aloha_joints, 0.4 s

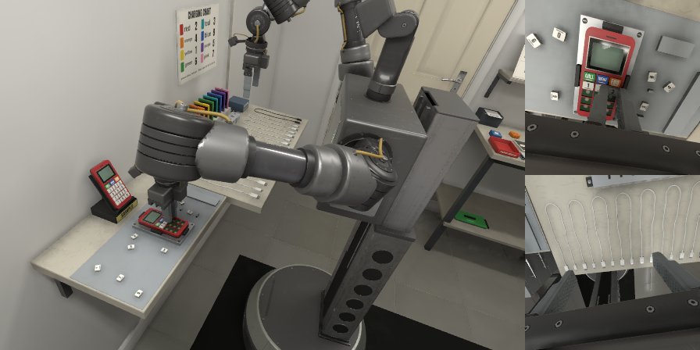R joints 162 12 -147 120 -30 47 -173, 421 -179 277, 0 0 -100, 0 -100 0, 110. L joints 110 32 -119 107 -68 10 -23, 512 249 38, 0 0 -100, -11 -99 0, 14. Torso joints 673. Base. Camera 208 790 645, 10 -80 -59, -97 -22 14
[1.912, 0.555, -2.080, 1.870, -1.180, 0.180, -0.404, 0.13, 2.822, 0.207, -2.558, 2.086, -0.516, 0.821, -3.012, 1.00, 0.673, 0.000, 0.000, 0.000]

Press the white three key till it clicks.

[1.910, 0.554, -2.080, 1.867, -1.181, 0.178, -0.405, 0.22, 2.821, 0.206, -2.558, 2.084, -0.516, 0.822, -3.013, 1.00, 0.672, 0.000, 0.000, 0.000]
